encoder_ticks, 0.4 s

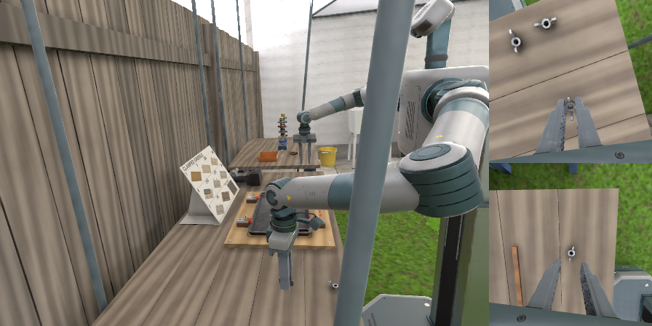R joints 67 82 -83 101 -96 76 118, 474 -585 890, 0 0 -100, -99 15 0, 34. L joints 70 65 -90 103 77 -74 29, 540 427 838, 1 0 -100, 20 98 0, 16. Torso joints 752. Base. Camera 488 1111 1372, 20 -94 -27, -98 -18 -8
2815,2986,1106,3197,954,2908,3391,34,2846,2784,1023,3226,2925,1204,2379,16,752,0,0,2048

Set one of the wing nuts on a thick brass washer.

2816,2985,1106,3196,955,2910,3390,34,2908,2676,1044,3222,2956,1115,2448,9,751,0,0,2048
